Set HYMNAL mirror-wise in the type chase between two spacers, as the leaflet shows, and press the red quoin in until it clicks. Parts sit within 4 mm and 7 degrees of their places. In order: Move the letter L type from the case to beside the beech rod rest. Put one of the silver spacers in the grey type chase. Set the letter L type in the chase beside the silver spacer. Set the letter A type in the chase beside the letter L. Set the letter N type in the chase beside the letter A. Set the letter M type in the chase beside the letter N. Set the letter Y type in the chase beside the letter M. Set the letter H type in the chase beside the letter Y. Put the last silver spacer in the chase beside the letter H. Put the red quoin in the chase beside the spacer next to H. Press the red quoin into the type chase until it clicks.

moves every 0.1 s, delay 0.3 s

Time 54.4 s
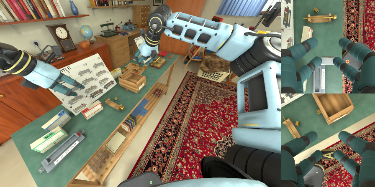C545 R505560373478588542588500548032t519476631i519524631m481518631r481483631e581528310 L437561319526588539584500445032t519524631i519476631m481481631r481516630e382530235 E482545

E502499
E517501
E545504
E579509
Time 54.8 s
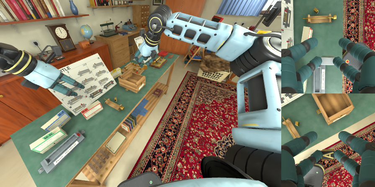C545 R505560373478588542588500548032t519476631i519524631m481518631r481483631e581528310 L437561319526588539584500445032t519524631i519476631m481481631r481516630e382530234 E482545

E608512
E623514
E619513
E597511
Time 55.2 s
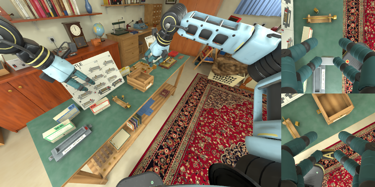C546 R533560370486588545595500530032t519476631i519524631m481518631r481483631e595528293 L455560330533588533571500430032t519524631i519476631m481481631r481516630e385529257 E493546

E562507
hold
hold
hold
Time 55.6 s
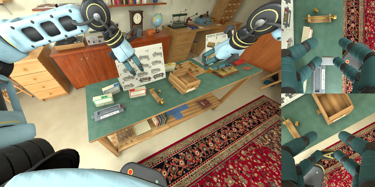C549 R593559341508588546599500483032t519476631i519524631m481518631r481483631e613527244 L506559341545588515532500405032t519524631i519476631m481481631r481516630e411528307 E520549

hold
hold
hold
L493507499
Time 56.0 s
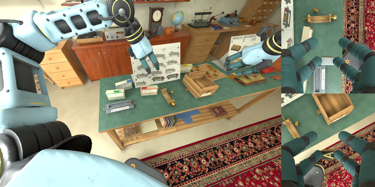C550 R600559334511588546597500476032t519476631i519524631m481518631r481483631e614527236 L513559340545588512525500403032t519524631i519476631m481481631r481516630e416528314 E524549

L484515498
L468529498
L454541498
L443551498
L438556498
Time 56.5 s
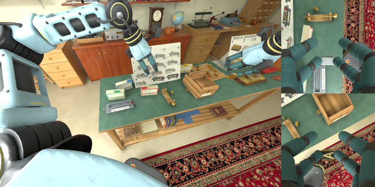C550 R600559334511588546597500476032t519476631i519524631m481518631r481483631e614527236 L509563340546588512525500403032t519524631i519476631m481481631r481516630e412531313 E524549

L436558498
L435559498
L435558497500501501500
L435559497
